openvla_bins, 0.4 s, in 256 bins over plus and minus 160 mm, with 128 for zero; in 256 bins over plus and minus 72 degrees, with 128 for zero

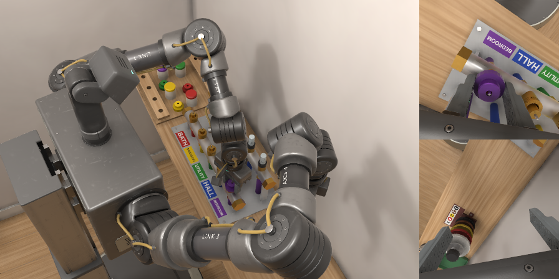R 216 148 1167, 1 59 81, 34 -76 55, 110. L 68 136 1507, 1 59 81, -67 -60 44, 39. Base. Camera 1422, -1 -59 -81

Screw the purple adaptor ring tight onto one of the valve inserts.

128 128 128 128 128 128 255 128 128 128 128 147 154 71 128 128 128
